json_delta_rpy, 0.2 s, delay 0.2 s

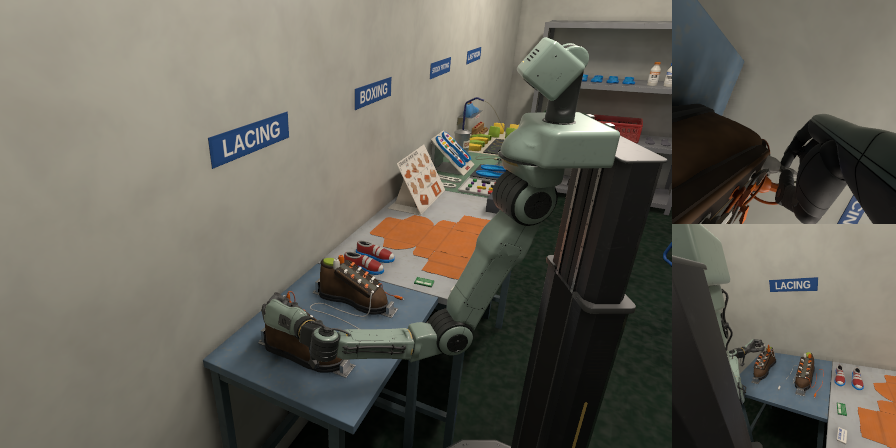R 701 -121 178, 5 -99 -14, 98 2 20, 0, tips 19 45 128, 25 67 132, 8 54 75, -14 51 68. Base. Camera 508 1066 1002, 2 -90 -43, -100 -2 -1

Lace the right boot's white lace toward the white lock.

{"arm": {"thumb": {"thumb_x": -2.1, "thumb_y": -8.0, "thumb_z": 3.0}, "index": {"index_x": -1.0, "index_y": 9.1, "index_z": 4.1}}}
